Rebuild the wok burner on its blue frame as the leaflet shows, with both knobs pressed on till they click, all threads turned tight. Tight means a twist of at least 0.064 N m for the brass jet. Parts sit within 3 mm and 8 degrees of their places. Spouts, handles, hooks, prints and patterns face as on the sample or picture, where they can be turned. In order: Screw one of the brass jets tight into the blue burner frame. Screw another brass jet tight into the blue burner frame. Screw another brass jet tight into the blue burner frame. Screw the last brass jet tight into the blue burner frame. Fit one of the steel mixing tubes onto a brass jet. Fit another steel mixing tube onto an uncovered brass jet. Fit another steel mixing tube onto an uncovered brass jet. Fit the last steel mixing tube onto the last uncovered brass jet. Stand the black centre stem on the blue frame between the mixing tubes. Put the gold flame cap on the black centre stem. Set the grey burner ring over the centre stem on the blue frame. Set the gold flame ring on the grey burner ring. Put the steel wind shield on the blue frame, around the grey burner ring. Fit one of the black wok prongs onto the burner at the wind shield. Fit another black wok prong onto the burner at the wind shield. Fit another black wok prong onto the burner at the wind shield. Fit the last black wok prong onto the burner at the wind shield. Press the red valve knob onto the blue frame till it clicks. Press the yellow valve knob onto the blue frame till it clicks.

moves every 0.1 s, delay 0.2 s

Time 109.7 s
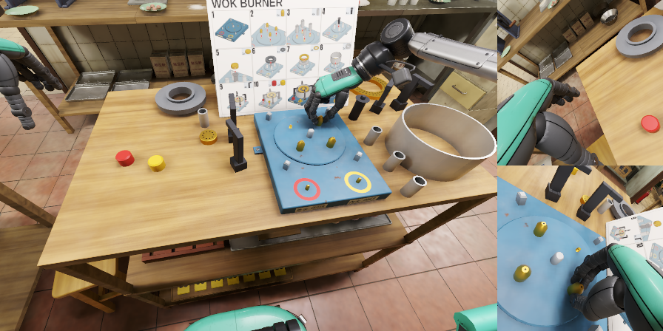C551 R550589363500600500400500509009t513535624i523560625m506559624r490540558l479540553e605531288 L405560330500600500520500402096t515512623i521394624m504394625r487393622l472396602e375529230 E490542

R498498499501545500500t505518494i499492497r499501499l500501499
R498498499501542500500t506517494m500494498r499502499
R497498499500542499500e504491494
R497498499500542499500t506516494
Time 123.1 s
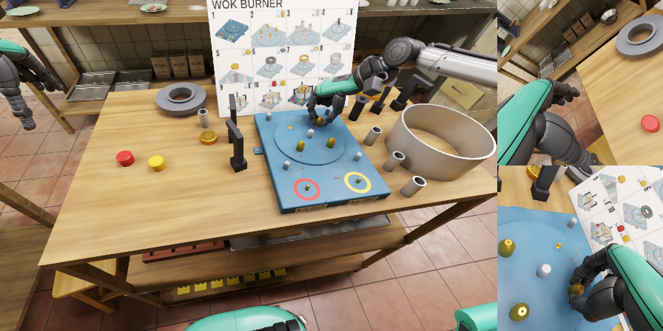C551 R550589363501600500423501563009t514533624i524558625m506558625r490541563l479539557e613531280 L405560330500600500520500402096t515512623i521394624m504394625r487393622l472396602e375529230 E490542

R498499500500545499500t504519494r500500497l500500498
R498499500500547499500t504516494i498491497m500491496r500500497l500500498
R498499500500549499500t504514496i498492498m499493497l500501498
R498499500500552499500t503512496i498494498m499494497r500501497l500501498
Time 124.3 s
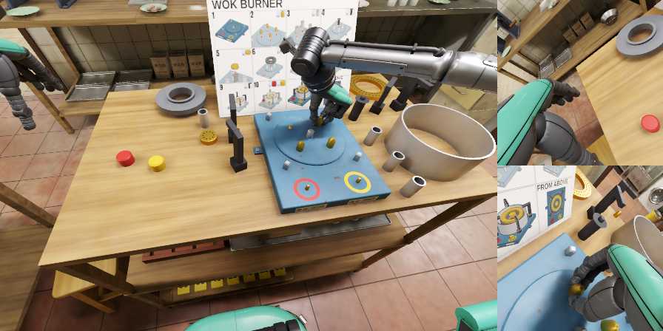C551 R550589364499600500590501544010t514533624i524558625m506559625r490542556l478542551e592529298 L405560330500600500520500402096t515512623i521394624m504394625r487393622l472396602e375529230 E490542

R499498500499555499500t504512496i499493498e453484515
R499498501499554499500e455491511
R499498501499538499500t503513496i498492497m500493497
R499498501500517500500
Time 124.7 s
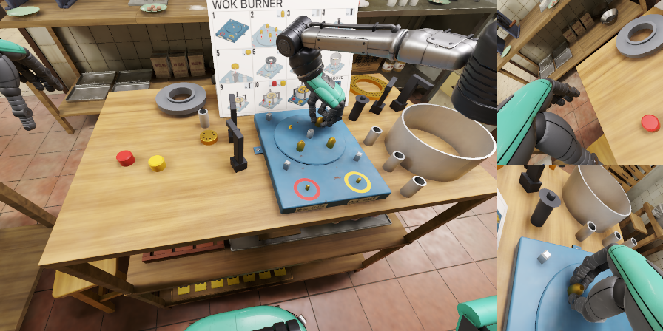C551 R550589363500600500592500461010t515534624i524559625m506559625r490543556l478542551e574525305 L405560330500600500520500402096t515512623i521394624m504394625r487393622l472396602e375529230 E490542

hold
Rt504513496m500492497
Ri498491497
R500500500500500500500
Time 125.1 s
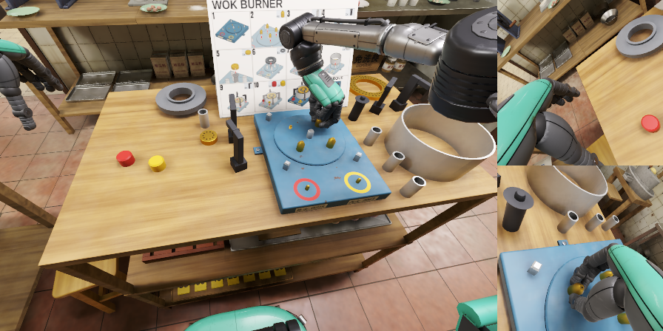C551 R550589364500600500580500440010t514534624i524559625m506559625r490543556l478542551e567526306 L405560330500600500520500402096t515512623i521394624m504394625r487393622l472396602e375529230 E490542

hold
hold
hold
R499499501499499500500t503510497i499494498m500495498
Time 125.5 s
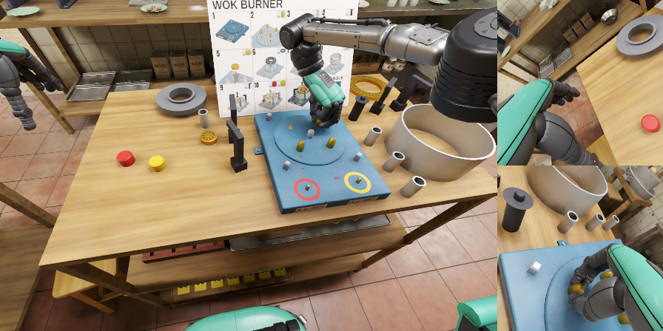C551 R550589364500600501580500440009t515534624i523559625m506558625r490543556l478542551e568526306 L405560330500600500520500402096t515512623i521394624m504394625r487393622l472396602e376529230 E490542

R499498501499498501500t501503499i500498499m500498499
R499498501499495501500t500499500i500501500m500501500
R499499501499490501500t500498500i500501500m500501500
R499499501499479500500t500498500i499501500m500501500
R499499500499468500500t500497500i499502500m500502500
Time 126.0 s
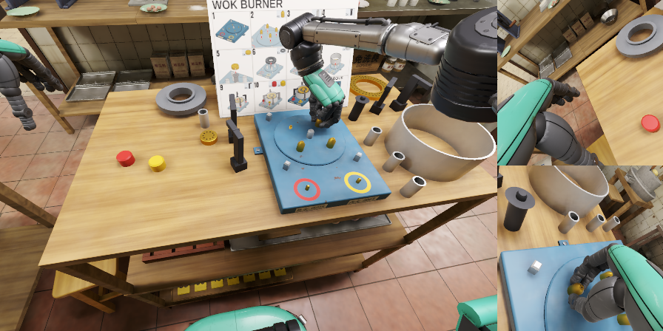C551 R550589364500600500582500443012t515533624i524560626m506560625r490543556l478542551e568525306 L405560330500600500520500402096t515512623i521394624m504394625r487393622l472396602e375529230 E490542

R500499499500457501500t500496500i500506499m500505499r500499502l500499501e526483492
R500499499500450501500i500506499m500506499r500499504l501498503
R500499499500447501500i501504500l501498505
R499500498500446500500t500499501i500501501m500501501r500499506e537487482
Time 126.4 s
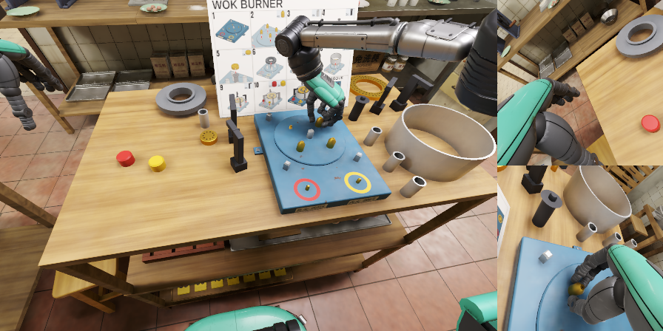C551 R550589364500600500598500480018t515530624i523563625m506564625r490542556l478541551e575521304 L405560330500600500520500402096t515512623i521394624m504394625r487393622l472396602e375529230 E490542

R500500498500446500500
R500500498500446501500i500499500r500499505l500500502
R500500499500446501500r500500502e541500473
R500500499500446501500r500500502l500500502e542511469
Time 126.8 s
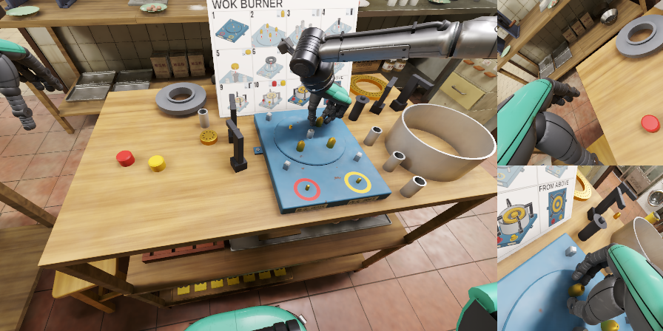C551 R550589364501600500585500553024t514527624i523567626m506567626r490541563l479539556e590516297 L405560330500600500520500402096t515512623i521394624m504394625r487393622l472396602e375529230 E490542

R500500499500446501500
R502501499500447501500l500500502
R502499500500450501500
R501499500500453501500e516505482
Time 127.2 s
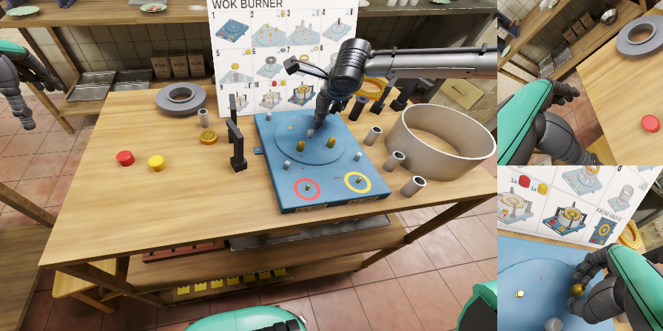C551 R549589363501600499525500597024t514527625i524566625m506567626r490540566l478539558e606519286 L405560330500600500520500402096t515512623i521394624m504394625r487393622l472396602e375529230 E490542

R501499501500456502500l501500500
R501499501500459502500
R501500501500460502500
R501500502500459501500e496516507
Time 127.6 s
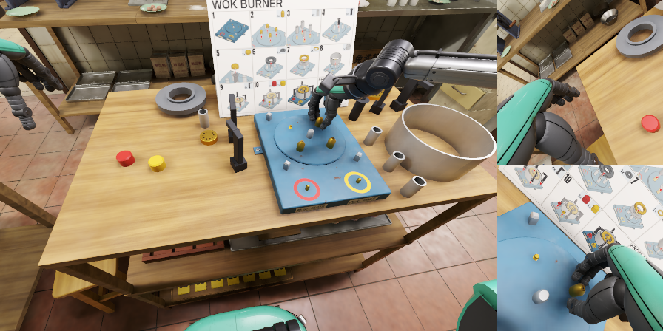C551 R550589363502600500459500591024t514527625i524566625m506567626r490540566l478539560e613522278 L405560330500600500520500402096t515512623i521394624m504394625r487393622l472396602e375529230 E490542

R501499501500456501500e491523514
R501500500500453501500
R501500500500449501500
R500499501500458501500
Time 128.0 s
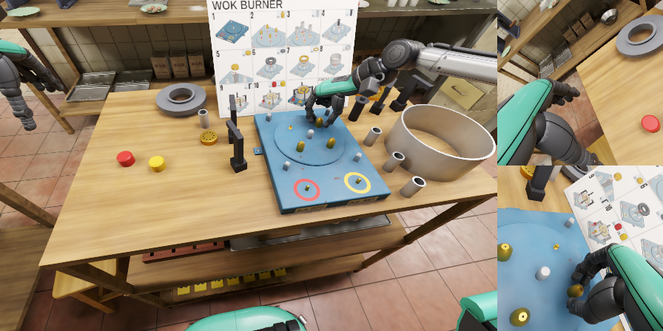C551 R550590363501600500416501554024t514527625i524566625m506567626r490540566l479539559e612528281 L405560330500600500520500402096t515512623i521394624m504394625r487393622l472396602e375529230 E490542

R499500500500477501500
hold
R500499499500499500500
hold
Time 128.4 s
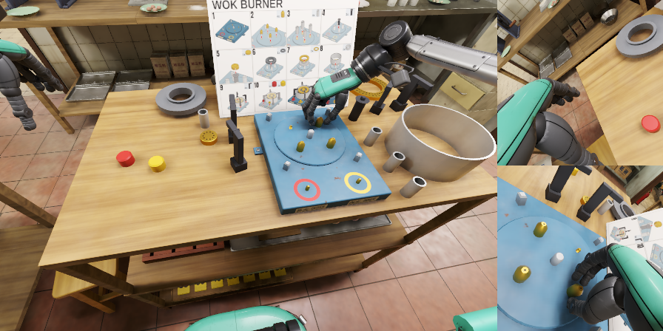C551 R550590363500600500400500503024t514527625i524567625m506567626r490540566l479539559e604532289 L405560330500600500520500402096t515512623i521394624m504394625r487393622l472396602e376529230 E490542

R500500500
Rt501504500i500497500m500496500
R501500500500501499500t501506500i500495500m500494500
R501500500500502499500i500495500m500494500
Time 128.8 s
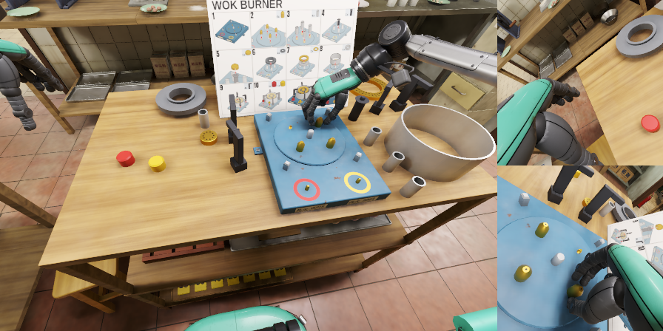C551 R550589363500600500400500502024t514527625i524566625m506567626r490540566l479539559e604532289 L405560330500600500520500402096t515512623i521394624m504394625r487393622l472396602e375529230 E490542

R500500500500505500500t500505500i500495500m500494500
R500500500500510500500t500500499i500495500m500495500
R500500500500520500500t500506498i500498499m500497498
R500500500500529500500t502516494i499495497m500494496r500500498l500500498
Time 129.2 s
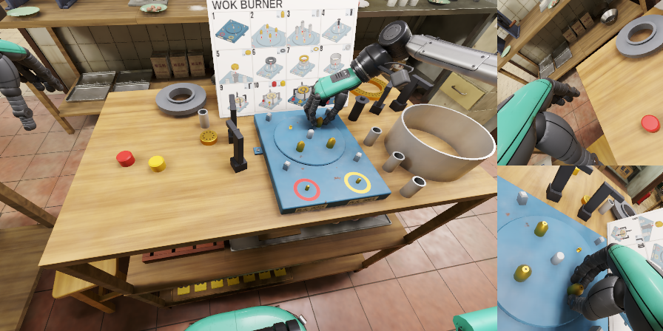C551 R550590363500600500400500505013t515532625i524561626m506560626r490540566l479539559e604532289 L405560330500600500520500402096t515512623i521394624m504394625r487393622l472396602e375529230 E490542

R500499499501538499500t503525491i498491496m500491494r500500497
R500499499501543499500t503526490i498489496m500490495r500500497l501500497e518490479
R499499499500544500500t503524491r500500497
R499499499500543500500m499489495r500500497l501500498
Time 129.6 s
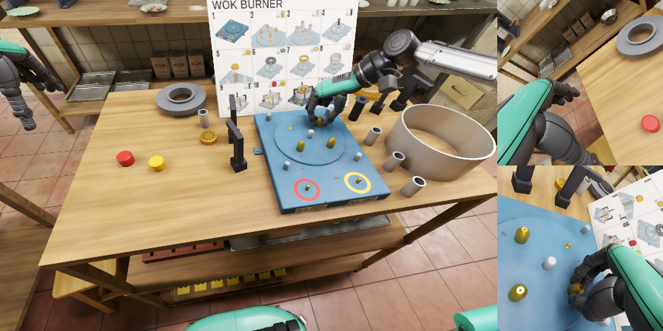C551 R550590363501600500409501541009t515534624i524560625m506558625r490540564l479539558e611531282 L405560330500600500520500402096t515512623i521394624m504394625r487393622l472396602e375529230 E490542

R499499500500543500500r500500497l500500498
R498499500500544500500t504524491r500500497l500500498
R498499500500545499500
R498499500500548499500t505524491r500501497l500501498
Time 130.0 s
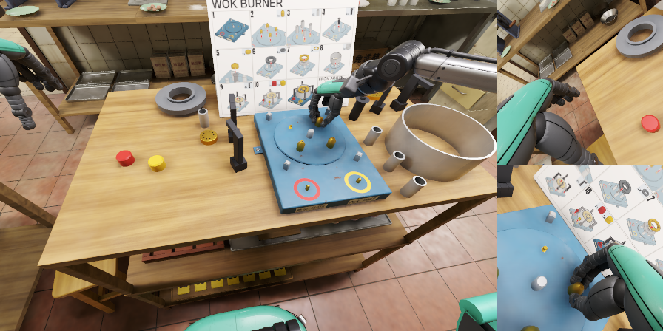C551 R550590363501600500449500586009t514535624i524559625m506558625r490540561l479539555e615528277 L405560330500600500520500402096t515512623i521394624m504394625r487393622l472396602e375529230 E490542

R498499500500551499500
R499499501500554499500
R499499501499555498500r499501499l500501499
R499499501499556498500
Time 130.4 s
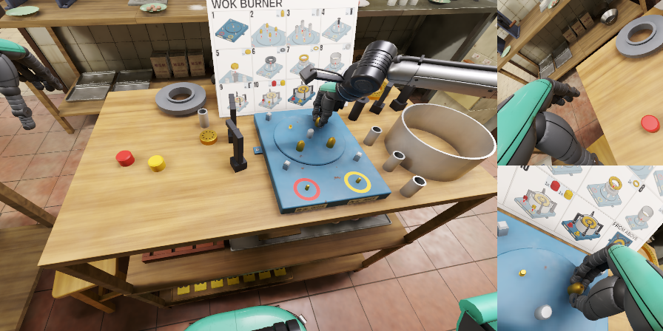C551 R550590363500600500503500600008t514535624i524559625m506559625r490541558l479540553e611527282 L405560330500600500520500402096t515512623i521394624m504394625r487393622l472396602e375529230 E490542

R499499501499556498500e458496532
R499498502500555499500t506523490r500501499l500501499
R499498502499555498500
R500498501499555499500e455503523
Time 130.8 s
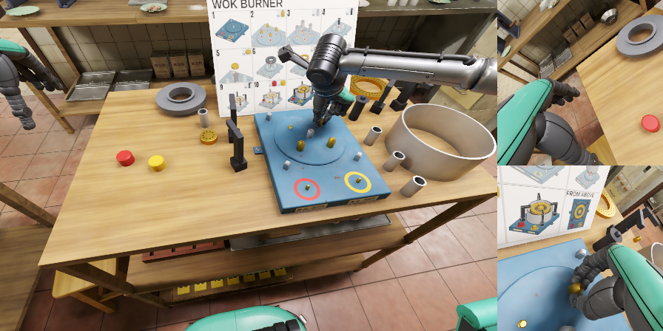C551 R550590363499600500577501564008t514535624i524559625m506559625r490542557l478541552e597527295 L405560330500600500520500402096t515512623i521394624m504394625r487393622l472396602e375529230 E490542

R500499501499555499500e454492519
R500498501499556499500t509523491m500487494r500501500e453487515
R500498500499556499500e455492512
R500497500499542499500t513523491m499486493
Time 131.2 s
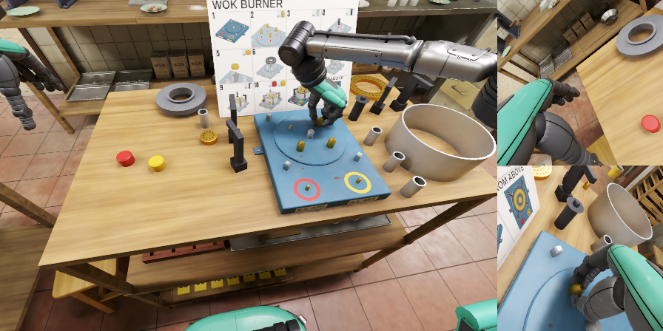C551 R550590364499600500600501494008t511535623i524558624m506560625r490542556l478542551e580527303 L405560330500600500520500402096t515512623i521394624m504394625r487393622l472396602e375529230 E490542

R499497500499521500500
R500500499500487501500t518523491m498484492
hold
hold
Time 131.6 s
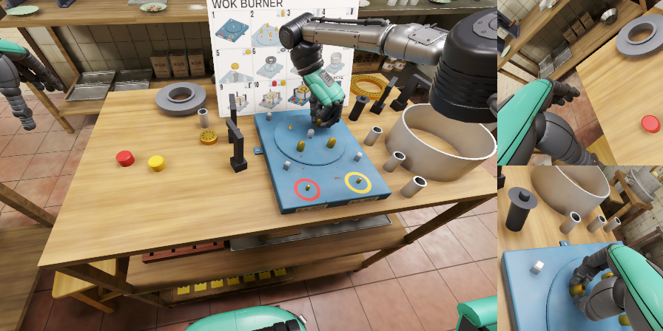C551 R550589364500600499581500441007t508536623i524556624m506562626r490543556l478542551e567526306 L405560330500600500520500402096t515512623i521394624m504394625r487393622l472396602e375529230 E490542

hold
hold
Rt508512496i499496498m500492496
Rt499500500i500501500m500499500
